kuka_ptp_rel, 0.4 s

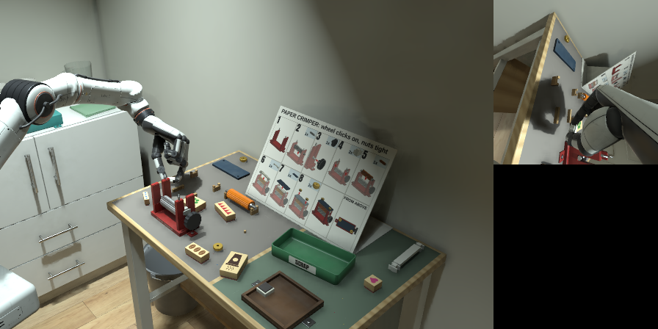R joints -11 55 57 -79 102 30, 722 -45 62, -50 -35 -79, 62 -78 -4, 5, tips 21 47 177, 22 86 178, 9 62 95, -14 59 85, -31 58 76. Torso joints 445. Base. Camera -276 -1000 831, 73 49 -47, 55 -83 0

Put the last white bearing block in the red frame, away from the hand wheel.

PTP_REL {A1 4.72, A2 -8.10, A3 9.81, A4 14.28, A5 -22.45, A6 10.62}
GRIP(0.0)
SET_thumb({thumb_x 0.3, thumb_y 3.2, thumb_z -0.9})
SET_index({index_x 1.1, index_y -4.5, index_z -1.7})
SET_middle({middle_x 0.1, middle_y 1.4, middle_z -4.3})
SET_ring({ring_x 0.0, ring_y 1.5, ring_z -4.5})
SET_little({little_x -0.9, little_y 1.5, little_z -3.2})
